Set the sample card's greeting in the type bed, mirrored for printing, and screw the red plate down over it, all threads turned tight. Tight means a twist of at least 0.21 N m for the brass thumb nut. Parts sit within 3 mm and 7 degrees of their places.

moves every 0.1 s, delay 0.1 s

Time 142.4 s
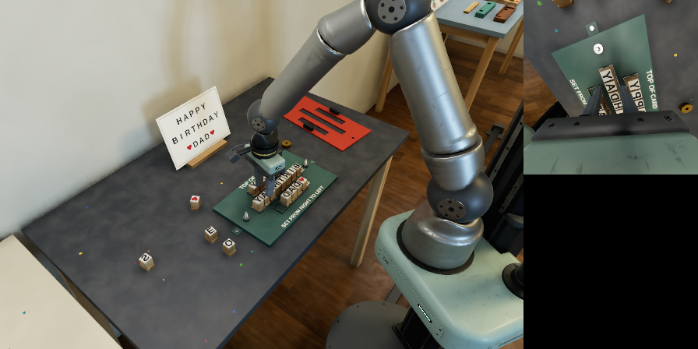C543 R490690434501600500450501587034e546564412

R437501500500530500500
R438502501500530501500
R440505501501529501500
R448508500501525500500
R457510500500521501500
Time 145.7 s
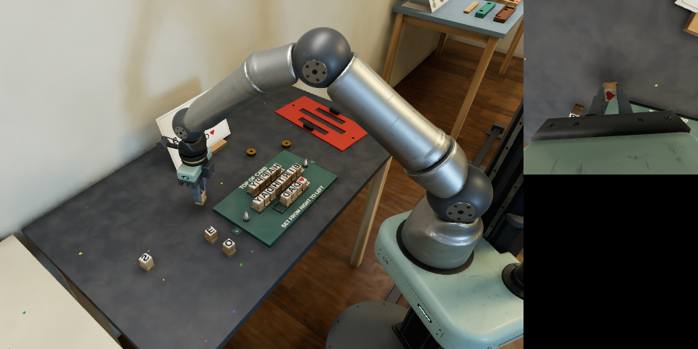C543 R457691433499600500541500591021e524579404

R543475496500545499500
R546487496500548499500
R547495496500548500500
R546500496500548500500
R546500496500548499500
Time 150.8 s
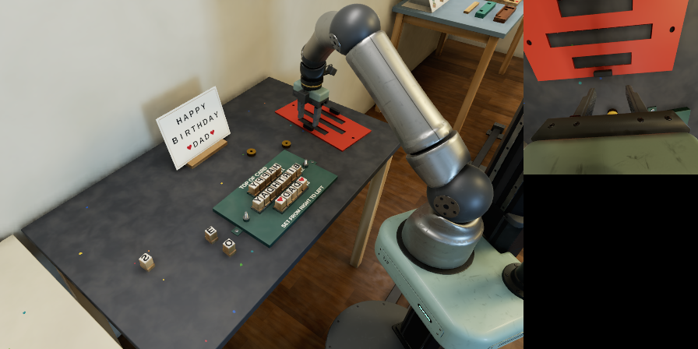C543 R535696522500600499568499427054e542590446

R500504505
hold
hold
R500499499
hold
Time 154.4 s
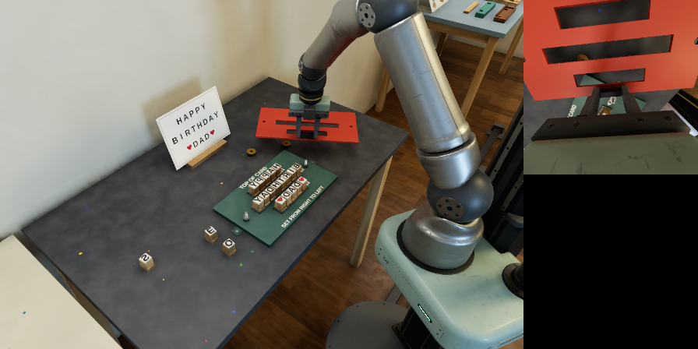C543 R529686481501600499600499500039e551565420

R491499448500472500500
R491499448500472500500
R491500448500472500500
R491501449499472500500
R491503450499472500500
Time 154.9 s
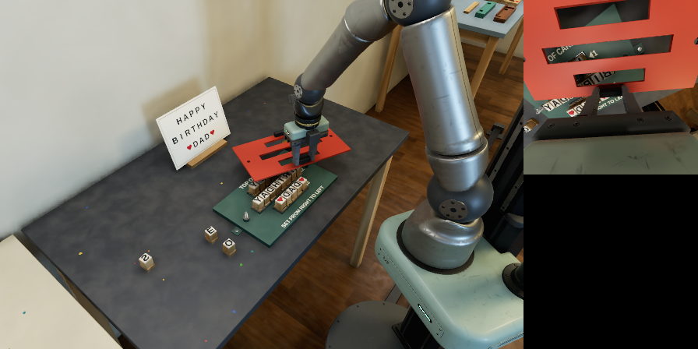C543 R524686453501600499585500552039e558557407

R492507455500475500500
R493509462500480500500
R495508475500487500500
R498505488500494500500
hold
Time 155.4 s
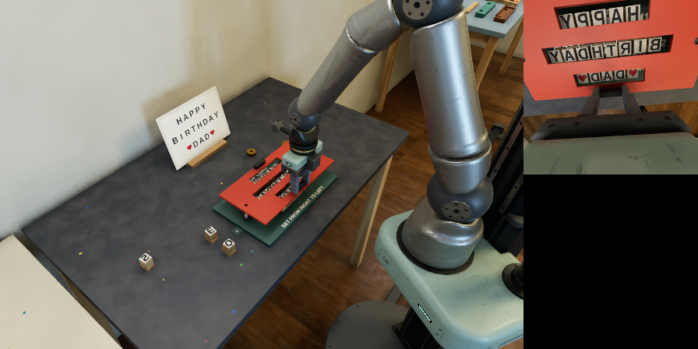C543 R521690435502600499564499577039e557556403

R500500499500500501500
R500499500
hold
hold
R499502501
R499505501
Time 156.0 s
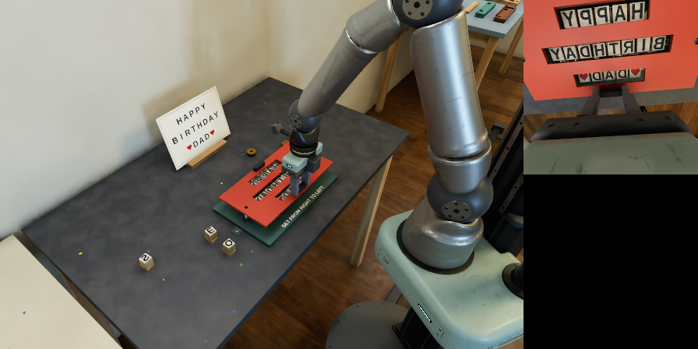C543 R521690435501600499564500577039e557556403

R499506500
R500507500
R500507500
R500507500
R500507500
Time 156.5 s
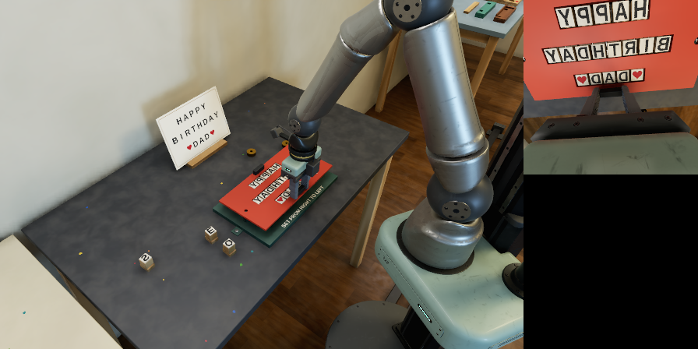C543 R520694435501600499564500577039e554558405

R500507500
R500506500
R500505500
R500504500
R500503500
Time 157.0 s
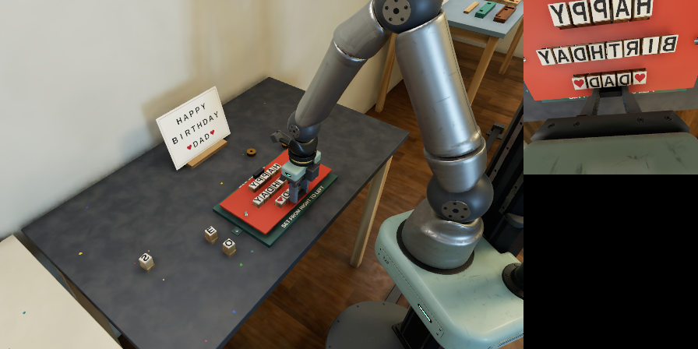C543 R521698435501600499564500577039e551560407

hold
hold
hold
R500500500499500499511
hold
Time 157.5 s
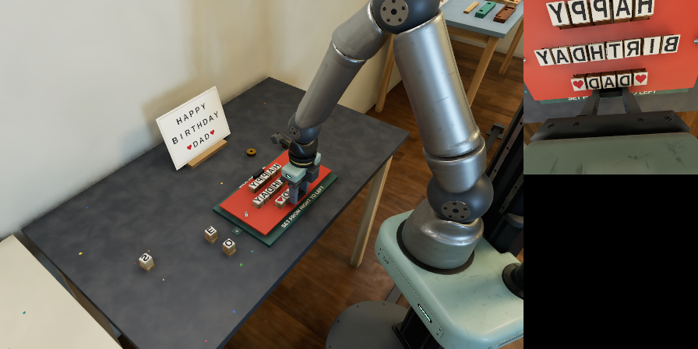C543 R520699435501600499564500577041e551560407

hold
R500500500500500500500
R500498500
R500493499
R500486501500498500500
R500479504500496500500
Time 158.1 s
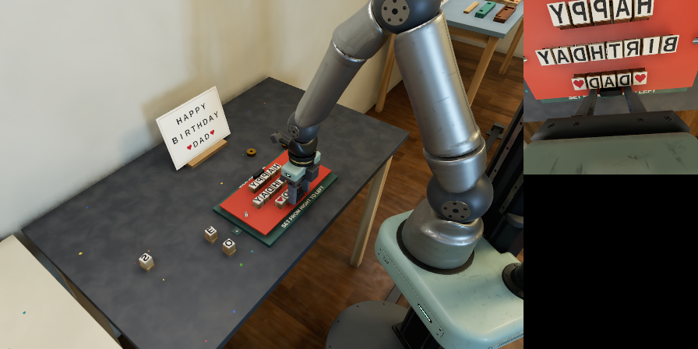C543 R521696435501600499563500577050e554558405

R499481513500488500500
R498490526500477500500
R497497539499466500491
R497499547500458501500
R497500551500454501500
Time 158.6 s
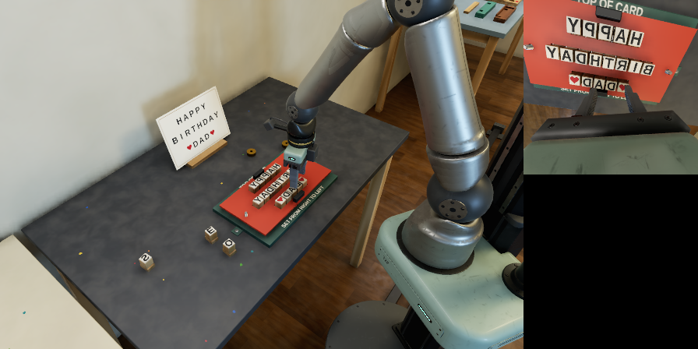C543 R519690449501600499526501597050e557559413

R496501553500452500500e506514539
R496501554500452500500e508516539
R497500553500452501500e508516537
R496502552500452501500
R496506553500452501500
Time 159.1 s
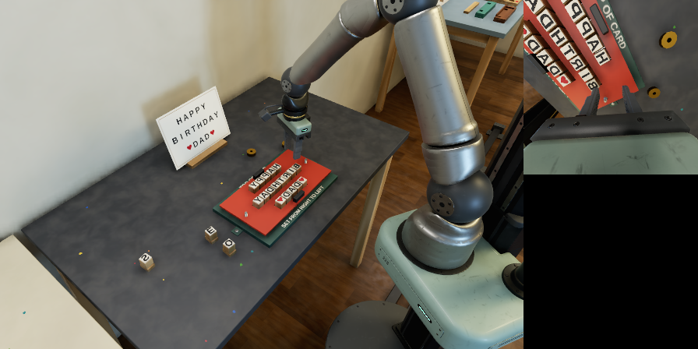C543 R517690478501600499439501579041e561568435

R497513549501455501500
R497519542501461501500
R497519531500471500500
R499514518500484500500
R500507507501493501500
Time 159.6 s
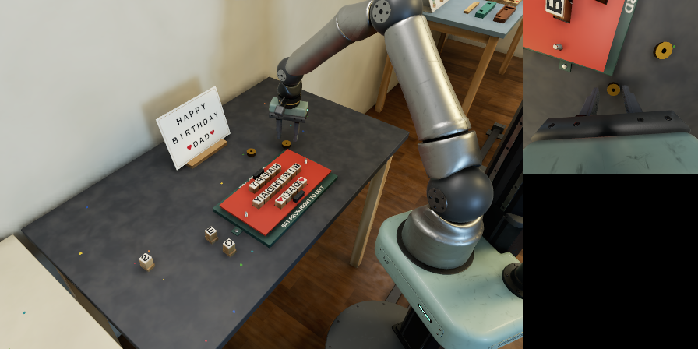C543 R516698501501600499402501521041e563581451

hold
hold
hold
hold
R500504500500496500500
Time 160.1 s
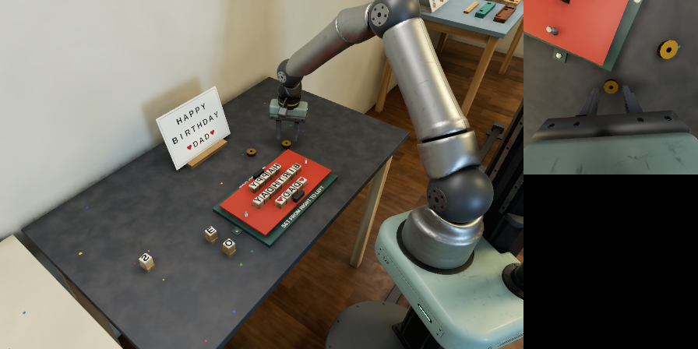C543 R516699501500600500402500518041e563582452

R499509500500493500500
R499512500500494500500
R500512500500495500500
R501510500500497500500
R500507500
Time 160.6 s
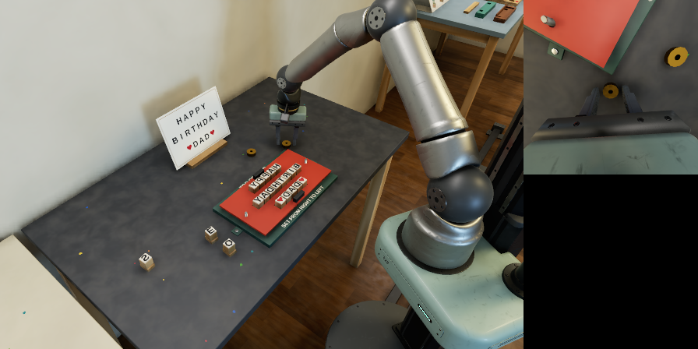C543 R516705501500600500400500508041e563585454

R500504500500499500500
R500502500
R500501500
R500501499500500500460
R500501500500500500460
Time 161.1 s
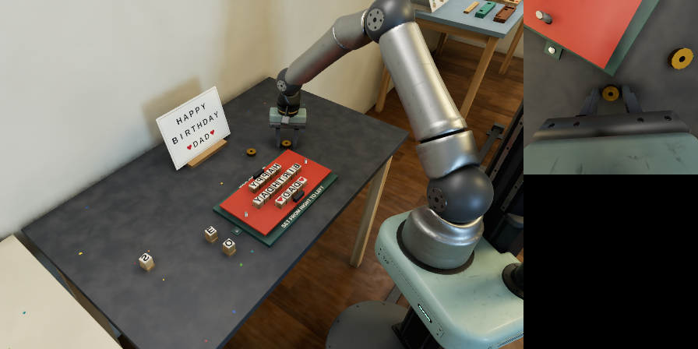C543 R515706501500600500400500507034e562586455

R500500500500500500466
hold
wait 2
R501495497500498500500
R503488493500494500500
R509474482500485500500
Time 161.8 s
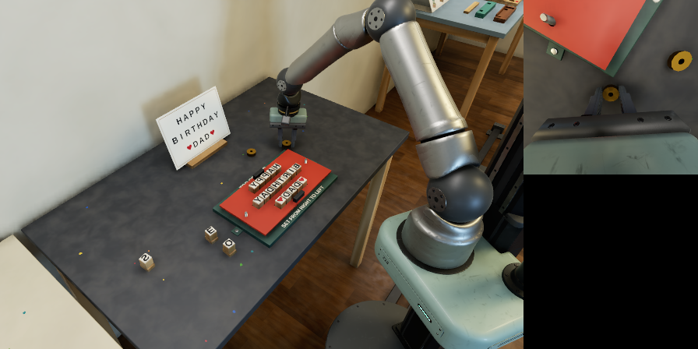C543 R516704500500600500400500502029e563583453

R514464471500475500500
R518465461500466500500
R520476455499462500500
R519492458499464500500
R517504465499470499500e517490491
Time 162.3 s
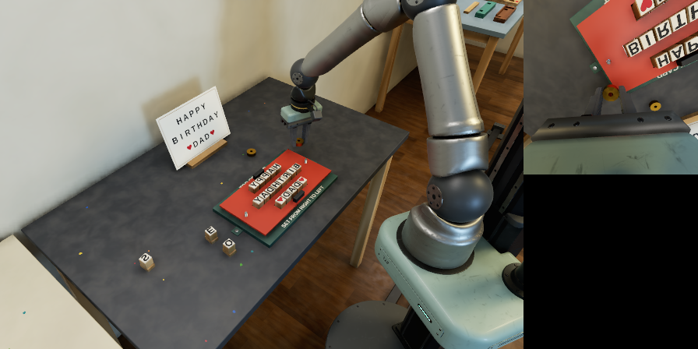C543 R526690479500600500416500445029e576567440

R510507477499480499500e513498499
R505504489500490500500e509500502
R501502496
hold
R500500500
